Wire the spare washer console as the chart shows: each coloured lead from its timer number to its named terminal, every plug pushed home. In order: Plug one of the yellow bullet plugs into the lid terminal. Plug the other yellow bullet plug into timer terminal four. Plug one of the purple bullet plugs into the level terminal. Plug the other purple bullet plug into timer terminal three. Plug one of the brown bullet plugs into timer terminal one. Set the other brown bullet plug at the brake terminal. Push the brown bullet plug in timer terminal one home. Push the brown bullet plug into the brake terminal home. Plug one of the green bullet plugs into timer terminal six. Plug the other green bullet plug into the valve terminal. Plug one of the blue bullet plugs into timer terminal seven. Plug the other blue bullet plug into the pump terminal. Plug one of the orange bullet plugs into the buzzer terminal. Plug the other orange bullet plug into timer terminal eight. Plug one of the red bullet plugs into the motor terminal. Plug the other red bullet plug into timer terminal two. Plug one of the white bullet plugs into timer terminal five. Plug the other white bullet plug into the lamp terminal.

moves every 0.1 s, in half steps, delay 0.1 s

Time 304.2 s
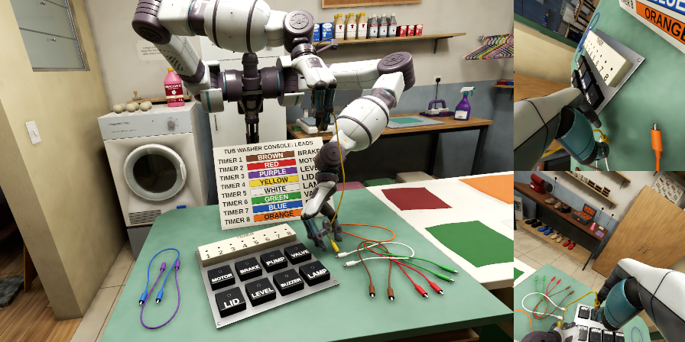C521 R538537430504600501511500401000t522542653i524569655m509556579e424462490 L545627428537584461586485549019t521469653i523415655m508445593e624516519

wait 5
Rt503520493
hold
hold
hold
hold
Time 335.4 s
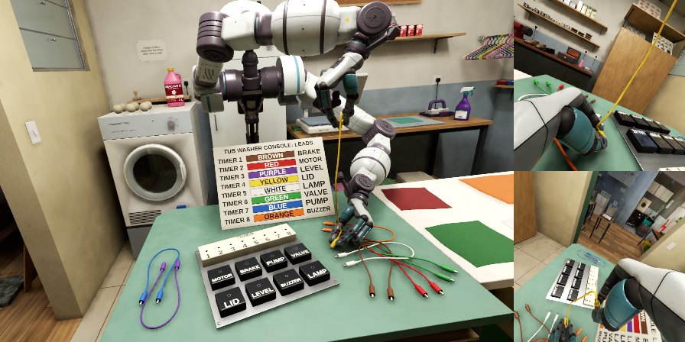C521 R552538438511599494401510490001t521541653i524569655m509556579e469479486 L551630432425549456458515589000t521457654i524428656m509446593e638587576

Li503519492m500500496
Lt503479493i504520493m500500496
Lm500500496
Lm500500496
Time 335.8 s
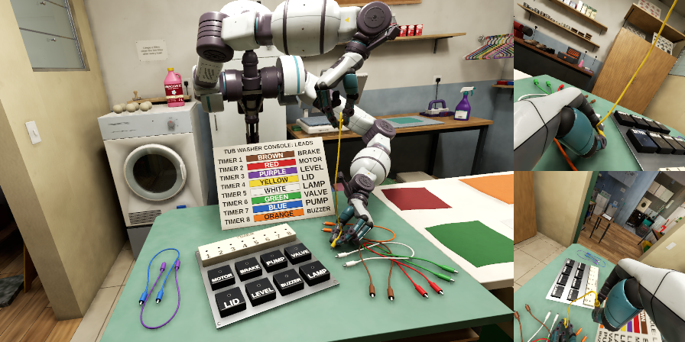C521 R552538438511599494401510490001t521541653i524569655m509556579e469479486 L551630432425549456458515589000t521456653i525429655m509446587e638587576

hold
Li502521491m500500496
hold
Lm500500497
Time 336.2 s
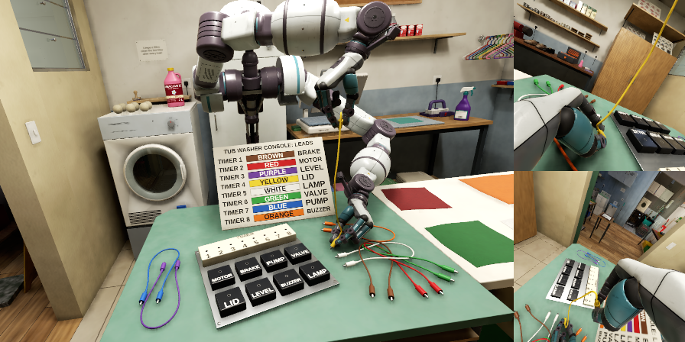C521 R552538438511599494401510490001t521541653i524569655m509556579e469479486 L551630432425549456458515589000t521455653i526429655m509446583e638587576

Lm500499498
hold
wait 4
Rt501511497i502488496
Rt501514496i502486495 Lt505480493i502520492m500499499
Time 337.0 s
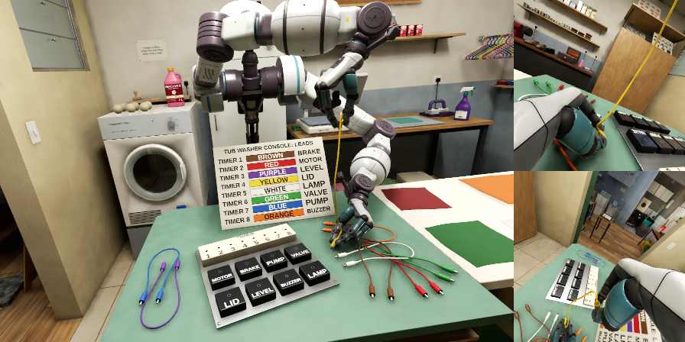C521 R552538438511599494401510490001t521541653i524569655m509556579e469479486 L551630432425549456458515589000t521455653i526429655m509445579e638587576

Rt501515496i502485495
hold
Ri503485495
hold
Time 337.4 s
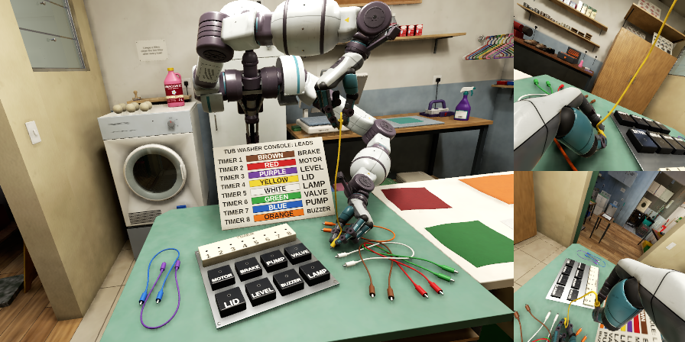C521 R552538438511599494401510490000t520542653i524569655m509556579e469479486 L551630432425549456458515589000t522456653i526429655m509444579e638587576

hold
Rt503514495
R494502496498498500500t503515495i502484494
R485508489496494500500t504516495i502483494 L500496500
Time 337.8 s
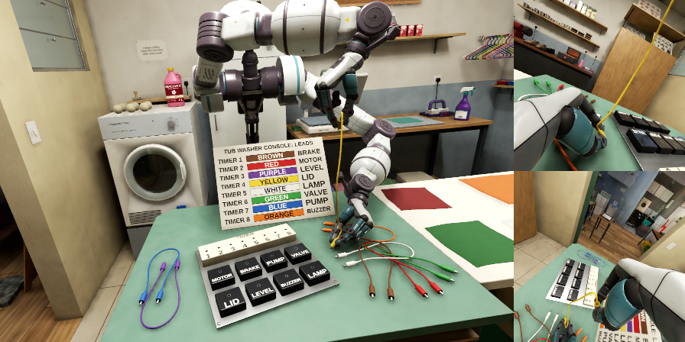C521 R551539437511599493401510489000t520543652i526569655m509556579e468479486 L551630432425549456458515589000t522456653i526429655m509444579e638587576

R467520478494486500500i502483493e460492492 L500488500
R446534463492476500500t504517495i502482493e438472497 L500480500
R427542448488468499500t504519494i503480492e414474493 L500470500
R415544441484462497500t505523492i504477491e396486488 L498450500
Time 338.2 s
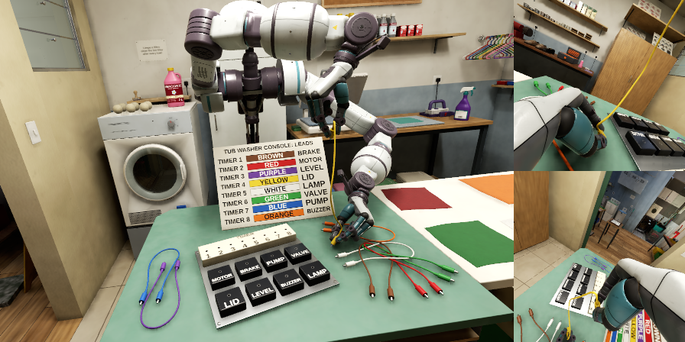C521 R543544431512599490403509476000t520542652i525569655m509556579e461477485 L552627432425549456458515589000t522456653i526429655m509444579e639586576

R409556439484460497500t505526490i505474489e377516481 L496442502500500498500
R409550437484460495500t506528489i504471487e371524485 L496420494
R409558437486460493500t507531487i504468484 L492416494502502496500
R409558437484458491500 L491404487504504494500
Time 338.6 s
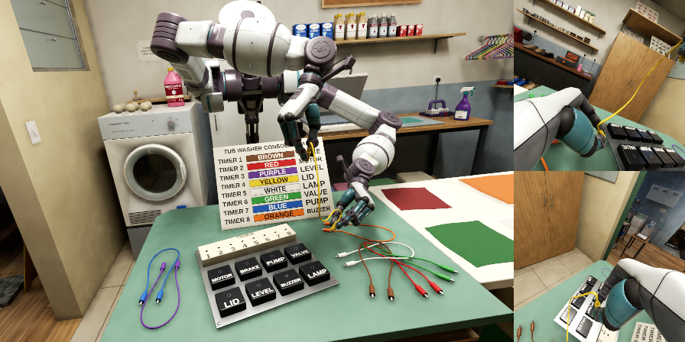C521 R522557416519597483417507444000t519543652i524569655m509556579e430480481 L551610432425550456458515589000t522456653i526429655m509444579e645574572

R411556437484460491500e372534505 L483402479509506490500t505479493e521416451
R413558441486462491500e379538510 L474408469511506483500e505430438
R415560439487462489500e381546516 L462418456515508477500e488450421
R413564437487462487500e383554520 L453434441520512469500e465472402
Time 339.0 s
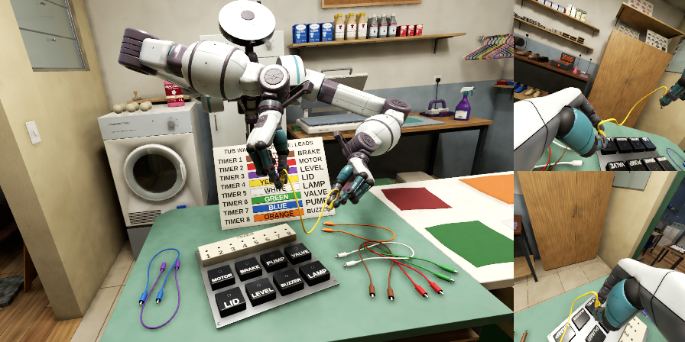C521 R504569403530594481438504422000t519543652i524569655m509556579e405488483 L546591426430562464464513592000t523456653i526429655m509444579e646560559

R411568437489462487500e389562524 L444446433522514463500e446480387
R413568437489462487500e398564527 L438458429522514461500e435468376
R415574439491464485500e413566525 L436472430520514459500e427454374
R419580444491466485500e431566522 L438482433518514459500
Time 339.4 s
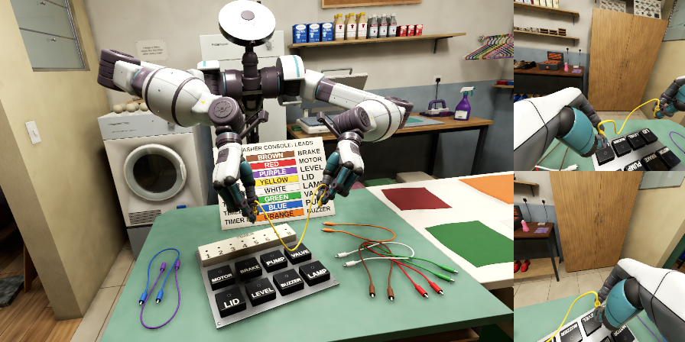C521 R489582391540590484459502409000t519543652i524569655m509556579e389498487 L535584413445581480475507597000t523456653i526429655m509444579e636555540

R427584446491468485500e449566517 L443486437516514461500
R436594453493472488500t509531487i506469485e469564510 L449492443514512465500
R450598463495480490500e488562501 L457496452510508468500
R473590481496488494500e500556496 L470496464505506478500
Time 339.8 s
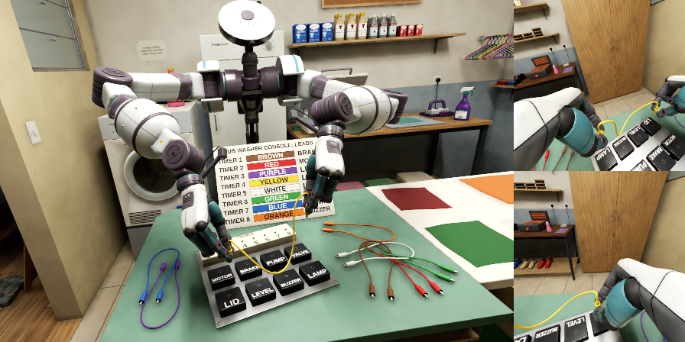C521 R474601381550586491481501402000t519544652i525569655m509556579e378511490 L524582401468595495487501599000t523456653i526429655m509444579e619545517

R490574493e504550494 L483498481503504486500
R500552498498500498500 L496498494
R502532500
R500516500
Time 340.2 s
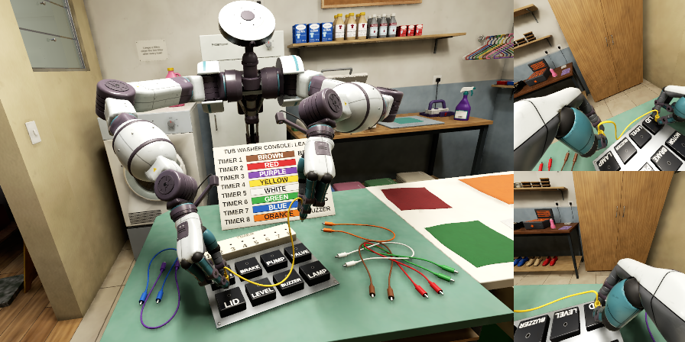C521 R472615379552585492485500401000t519544652i525569655m509556579e379521489 L521582397476597498489500599000t523456653i526429655m509444579e610541509

R500512500
hold
Rt510531487 Lt505479493
hold
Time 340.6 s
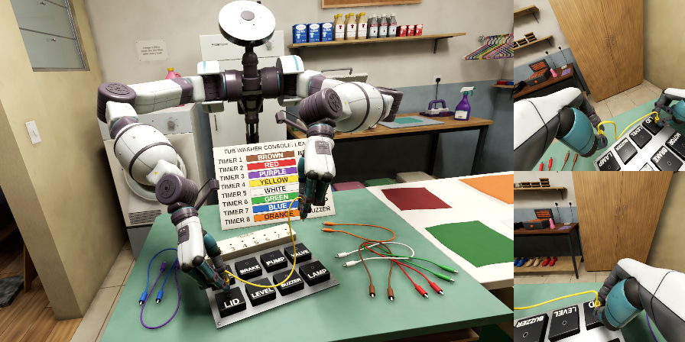C521 R472617379553585491484500401000t519544652i525569655m509556579e379523489 L521582397476597497489500599000t523456653i526429655m509444579e610541509

hold
hold
hold
hold
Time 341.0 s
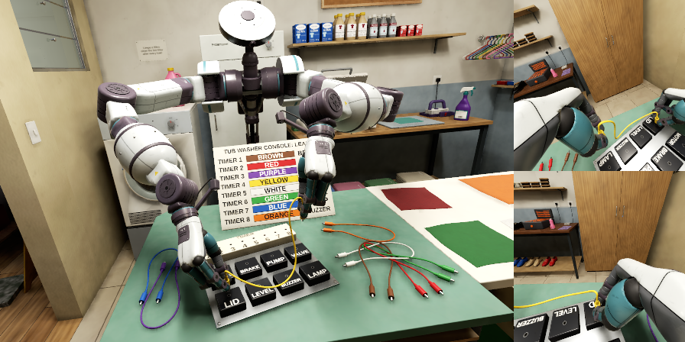C521 R472617379553585491484500401000t520543652i525569655m509556579e379523489 L521582397476597497489500599000t524456653i526429655m509444579e610541509

R500500502
hold
hold
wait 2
R500504496502500500500t510530487i505471486
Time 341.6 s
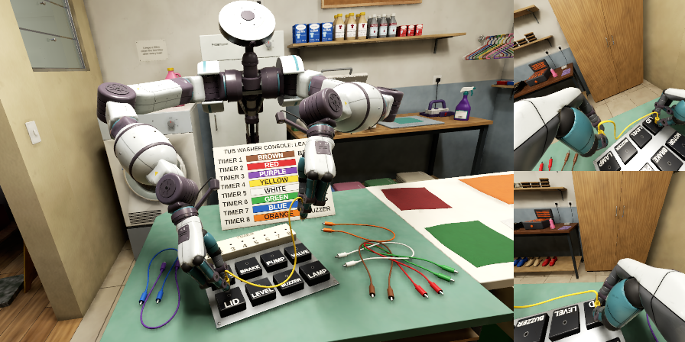C521 R472617379553585491484500401000t520543652i525569655m509556579e379523489 L521582397476597497489500599000t524456653i526429655m509444579e610541509

R502508494502500498500t510529488i505472487
R502510496t510527489i505473488
R500512498
R498512500t506526490i505474489
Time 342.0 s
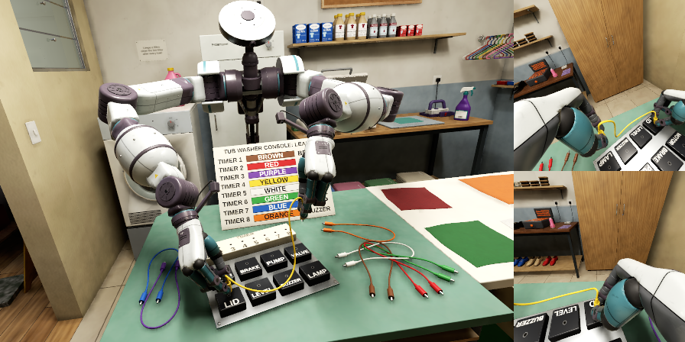C521 R473618379553584492484501401000t525543652i524569655m509556579e380524488 L521582397476597497489500599000t524456653i526429655m509444579e610541509

R498514500t502523491i504477490
R500510500t501516495i503483494m500500499
Rt500516495
Rt500518494i504480492
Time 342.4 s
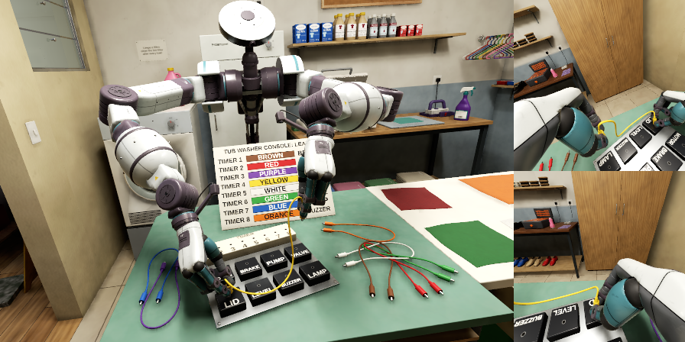C521 R473620379554584492484501401000t527543652i524570655m509556578e381525488 L521582397476597497489500599000t524456653i526429655m509444579e610541509

Rt499521493i504477491
Rt499523491i504474489
Rt499525491i504473489
hold
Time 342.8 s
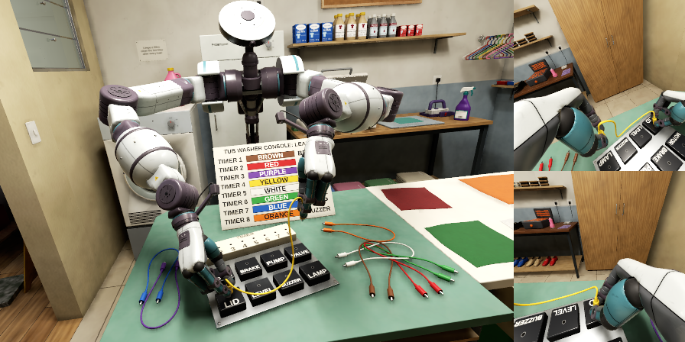C521 R473620379554584492484501401000t527543652i528570656m509556578e381526488 L521582397476597497489500599000t524456653i526429655m509444579e610541509

Rt499524491i501473488 L500500498
Rm500500501
R500506498t500523491i501475489
R500502500t500522492i502477490
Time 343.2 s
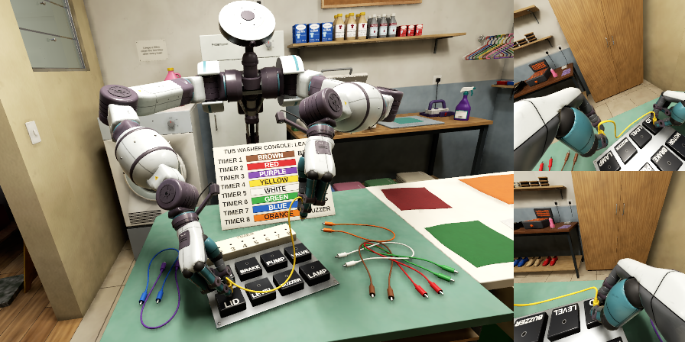C521 R473620379554584492484501401000t525543652i526569656m509556578e381525488 L521582397476597497489500599000t524456653i526429655m509444579e610541509

R498498500t500521492
R498492498i501478491e504486498
R500490498t501520493i504479492e504486498
Rt500513496i502486495m500500499
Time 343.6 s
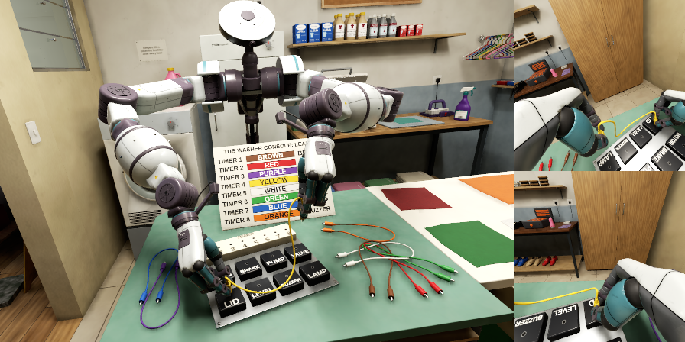C521 R472618378553584492484501401000t523543652i524569655m509556579e381524488 L521582397476597497489500599000t524456653i526429655m509444579e610541509

Rt500508498i502490497
hold
hold
hold
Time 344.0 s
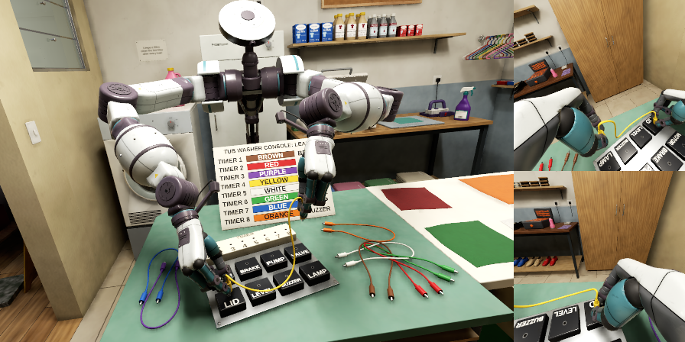C521 R473618379553584492484501401001t523542653i525570656m509556578e381523488 L521582397476597497489500599000t524456653i526429655m509444579e610541509

hold
hold
R498502502496500502500
R498504502492500502500
R498506504490500501500
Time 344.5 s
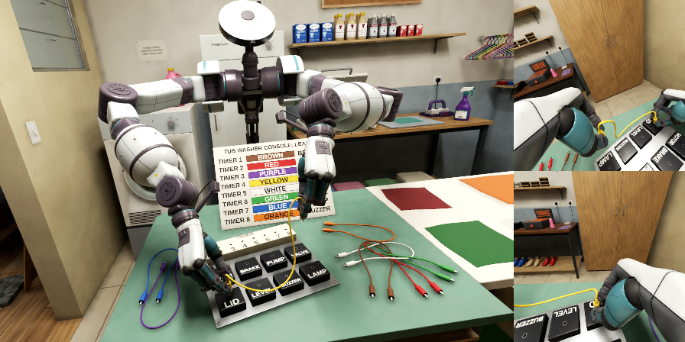C521 R473618379553585491484500401001t523542653i525570656m509556578e380524489 L521582397476597497489500599000t524456653i526429655m509444579e610541509

R500502502490500501500
Rt499510497i501489496m500500501
R498504500t499509497i501490496
R500508500
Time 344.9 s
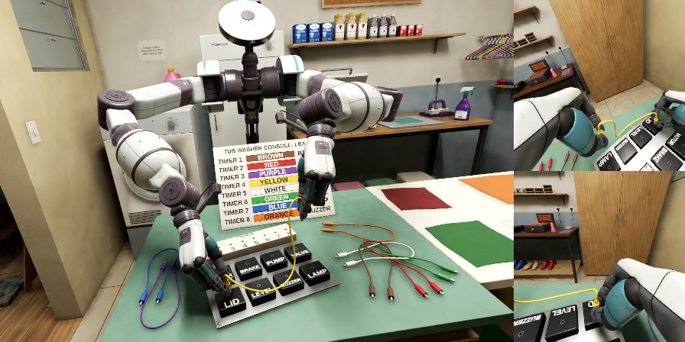C521 R472619379552585486484494401001t523542653i525569656m509556578e377529490 L521582397476597497489500599000t524456653i526429655m509444579e610541509

R500514500
Rt501511497i502490497
Rt501513496i502488496
Rt501515496i502486495
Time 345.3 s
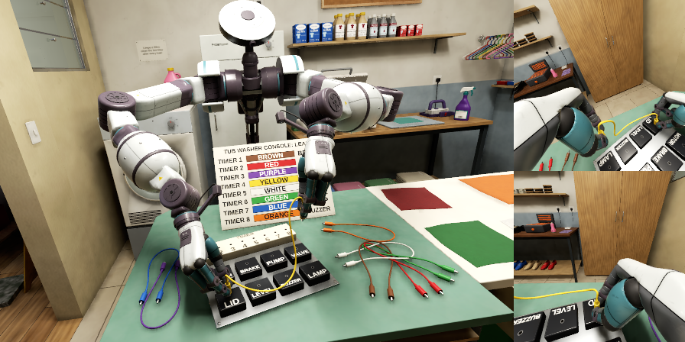C521 R472620379552584486484493401001t522542653i525569655m509556579e377530491 L521582397476597497489500599000t524456653i526429655m509444579e610541509

Rt501517495i502483494
Rt502522492i504478491
Rt503528489i506471487
Rt503529488i506470486
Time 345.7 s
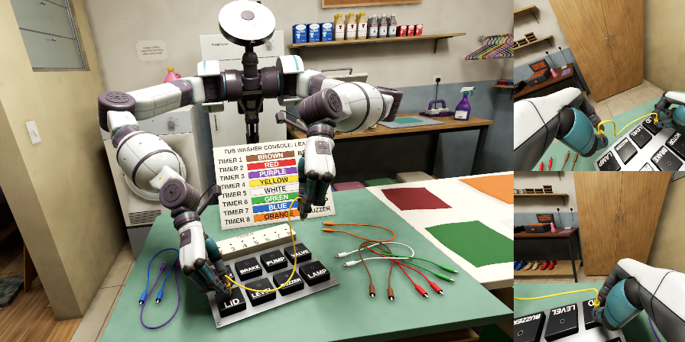C521 R472620379552584486484493401000t522543652i524569655m509556579e377530491 L521582397476597497489500599000t524456653i526429655m509444579e610541509

hold
hold
hold
R500508500
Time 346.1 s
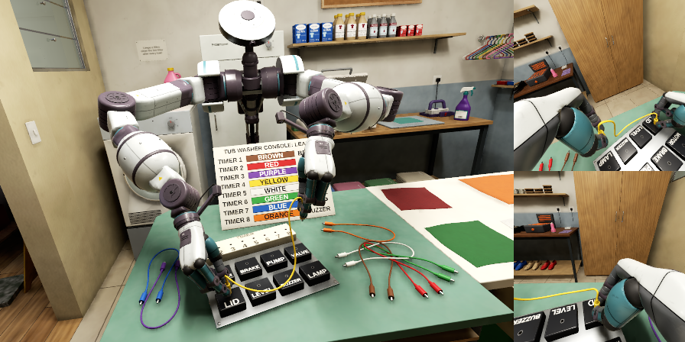C521 R472620379552584486484493401000t522543652i524569655m509556579e377530491 L521582397476597497489500599000t524456653i526429655m509444579e610541509

R500512500
R500516500
R500518500
R500520500
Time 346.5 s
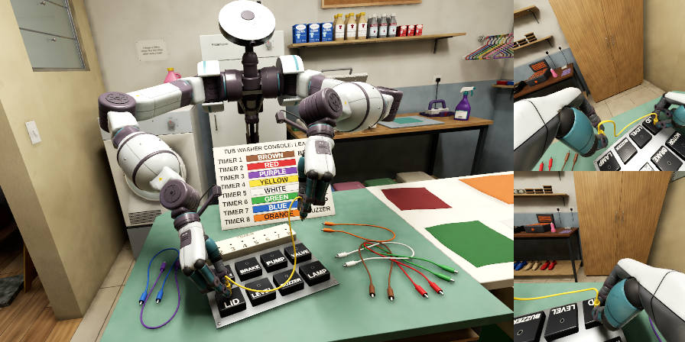C521 R472620379552584486484493401000t522543652i524569655m509556579e377531491 L521582397476597497489500599000t524456653i526429655m509444579e610541509

R500522500
R500526500
R500528500
R500522500t503528489i506468485
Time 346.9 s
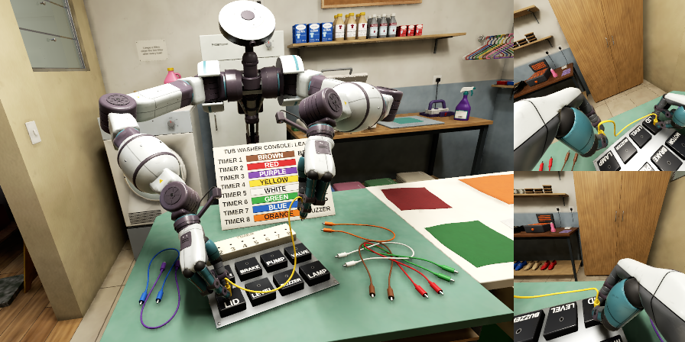C521 R472622379552584486484493402000t522544652i524569655m509556579e378532491 L521582398476597497489500599000t524456653i526429655m509444579e610541509

hold
hold
hold
R500512500500500500500t501516495i503482493 L490500505500504500500
R500504500t500502500i500498500e498498500 L475500517500508500500
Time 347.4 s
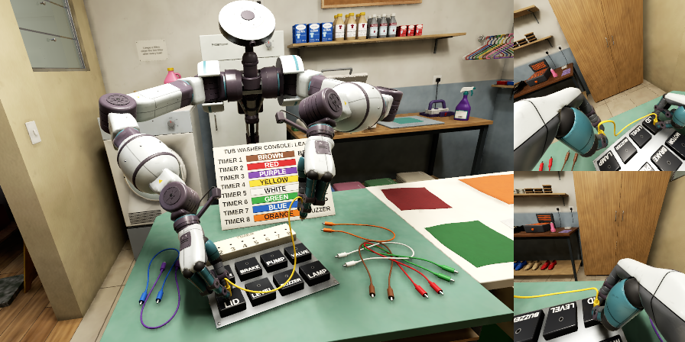C521 R472622379552584486484493401000t523544652i525569655m509556579e378532491 L521582398476597497489500599000t524456653i526429655m509444579e610541509

R500502500t500499500i499500500e500496500 L454502534500516500500
Ri499500500 L433500552500524500500
R500500500t500500499i500500499 L420500566500530500500
R498494502t500500499i500501499 L414506571502532500500
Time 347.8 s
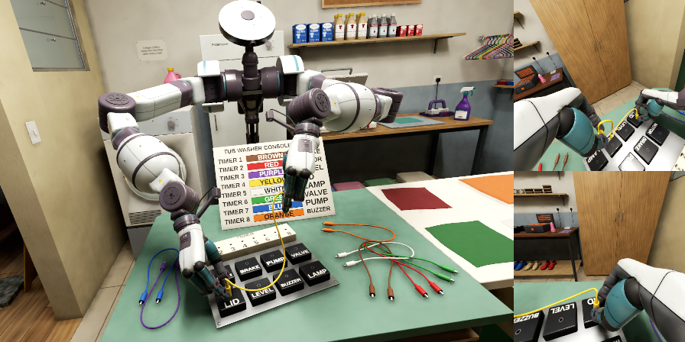C521 R472622379552584486484494401002t523541652i524572656m509556579e377532491 L507582409476597501506501600000t524456653i526429655m509444579e610543510

R492480502t500496500i500504499 L414514571502532500500e486510493
R488464503t499491501i499511499m500498504 L414524571502532500500e484512491
R482442505i498511499m500499504e477456511 L416540570502530500500e480522493
R475422509t499495501i499507500m500499509e471438514 L422556564502528500500e478532495
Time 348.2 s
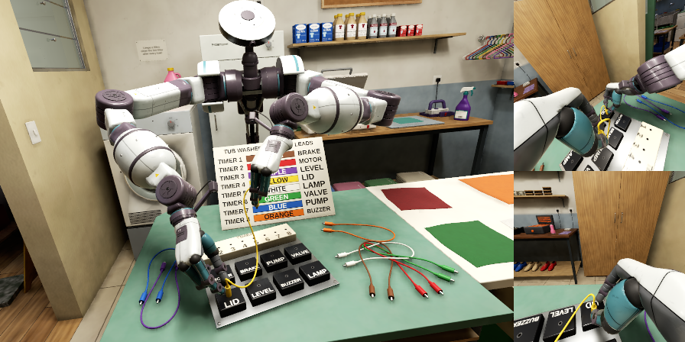C521 R470616379552584486484493402010t522536652i524579654m509555581e375529492 L491586423478597506527500596000t524456653i526429655m509444579e608544508

R463400512t499499501i499501501m500500508e463420524 L441576549502522502500e480540499
R455396524502496500500t500501500m500501505e456414534 L460594534502514502500
R444400535504492500500i500499500m500500503e447414545 L479592517500508502500t503479493
R435410547504488502500t500501500m500500503e437432559 L494576506
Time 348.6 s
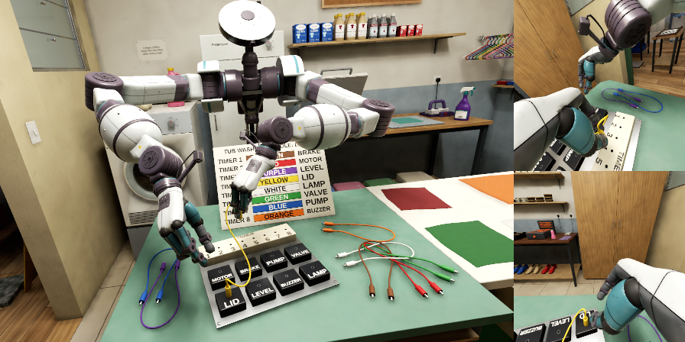C521 R460592384553584487486493401014t522534653i523582655m509555589e364509500 L480604433478597510541500591000t524456653i526429655m509444579e603555508

R424438564506484502500e426466568 L502558502
R416460576506480502500m500500502e422480578 L500536500
R413488583508478502500e423492582 L500526502
R415502584508478502500 L500512498
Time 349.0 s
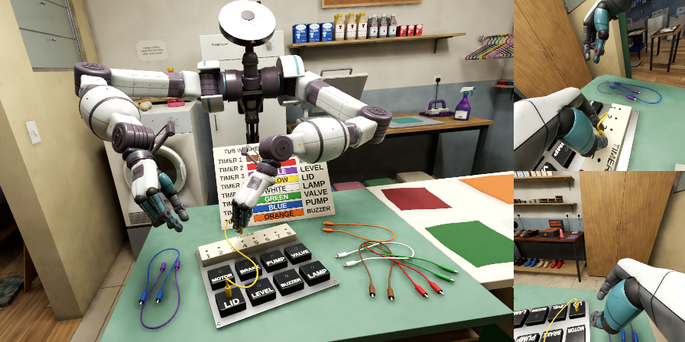C521 R445583398552585494497496400014t522534653i523582655m509554592e352505512 L480613433478597510541500591000t524456653i526429655m509444579e602559510

R428526578508478502500
R443542563506482502500
R466546536504488502500
R487540511
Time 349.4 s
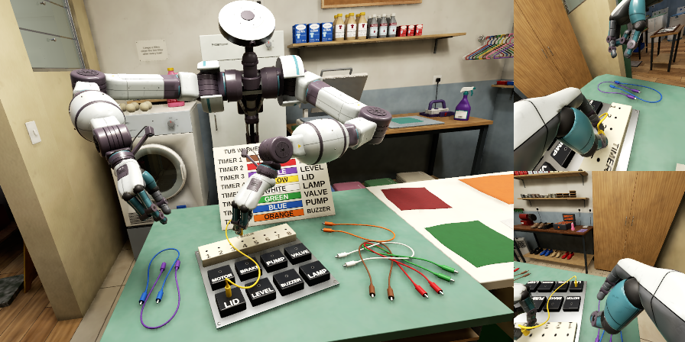C521 R430589413550587504510499400014t522534653i523582655m509554592e338509527 L480614433478597510541500591000t524456653i526429655m509444579e602560510

R500522500
hold
hold
L498500502
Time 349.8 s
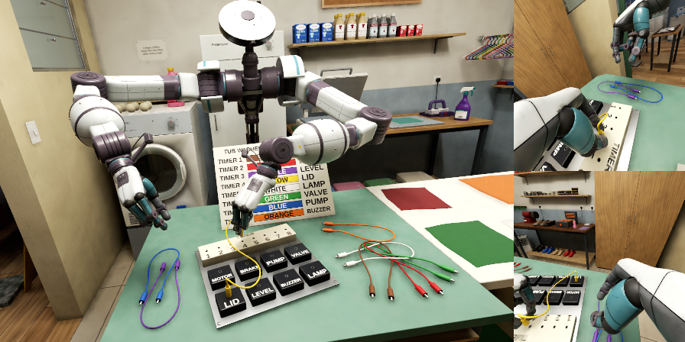C521 R430592414550587506511500401014t522534653i523582655m509554592e338512528 L480614433478597510541500591000t524456653i526429655m509444579e602560510

hold
hold
hold
L500502500
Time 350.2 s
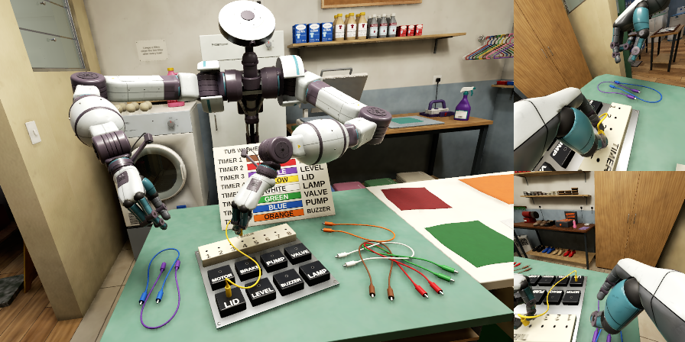C521 R429593414550587506511500401014t522534653i523582655m509554592e338512528 L479614433478597510541500591000t524456653i526429655m509444579e602560510

hold
hold
hold
L500504500496500498500
L500510502494500496500
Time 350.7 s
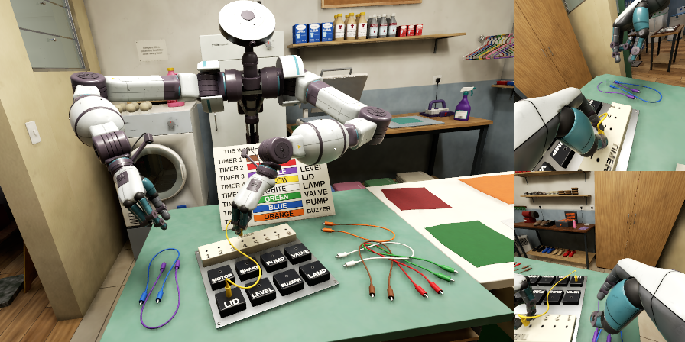C521 R429592414550587506511500401014t522534653i523582655m509554592e338512528 L479615433478597509541501591000t524456653i526429655m509444579e602560510

L500512502492500496500
L500510502492500496500
L502510502
L500512500498500500500
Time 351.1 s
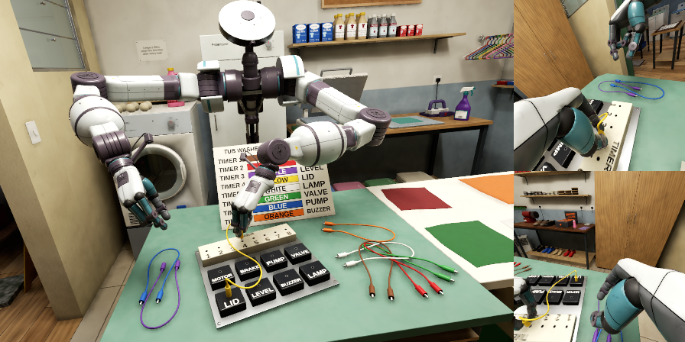C521 R429592414550587506511500401014t522534653i523582655m509554592e338512528 L480617433481598504541504591000t524456653i526429655m509444579e602562511

L500514500
L500514500
hold
hold
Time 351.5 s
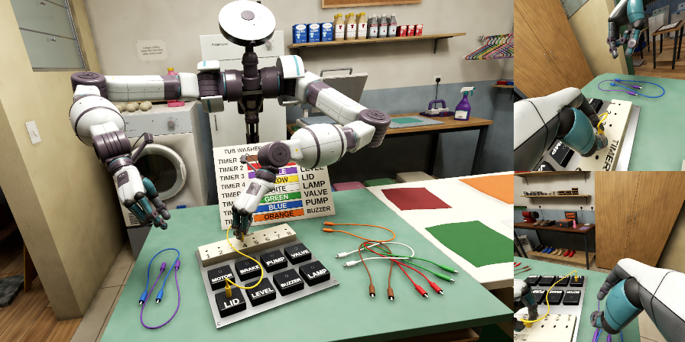C521 R430592414550587506511500401014t522534653i523582655m509554592e338512528 L480619433481598504541505591000t524456653i526429655m509444579e602563511

L500508500
hold
Lt502476491i502524490
Lt503473489i503526488
